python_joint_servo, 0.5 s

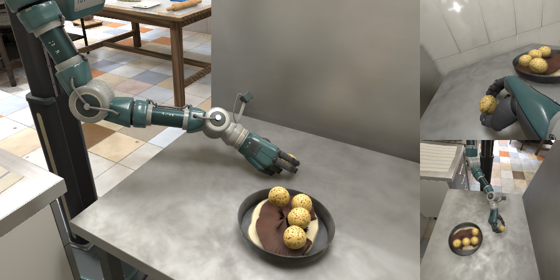R joints 22 2 -25 62 -39 -27 117, 695 -24 20, 60 52 -61, 70 -71 9, 42, tips 15 19 124, 24 75 125, 7 77 125, -10 40 65, -21 40 59. Torso joints 815. Camera 757 -825 573, -28 80 -53, 94 34 0
arm.servo_j([0.380, 0.027, -0.432, 1.077, -0.674, -0.467, 2.037])
arm.gripper.move(0.042)
arm.move_thumb(0.015, 0.019, 0.124)
arm.move_index(0.024, 0.075, 0.125)
arm.move_middle(0.007, 0.077, 0.125)
arm.move_ring(-0.010, 0.040, 0.065)
arm.move_little(-0.021, 0.040, 0.059)
torso.move(0.815)

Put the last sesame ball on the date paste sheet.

arm.servo_j([0.386, 0.064, -0.476, 1.149, -0.591, -0.530, 2.003])
arm.gripper.move(0.033)
arm.move_thumb(0.015, 0.023, 0.124)
arm.move_index(0.024, 0.070, 0.125)
arm.move_middle(0.007, 0.071, 0.125)
arm.move_ring(-0.010, 0.040, 0.066)
arm.move_little(-0.021, 0.039, 0.059)
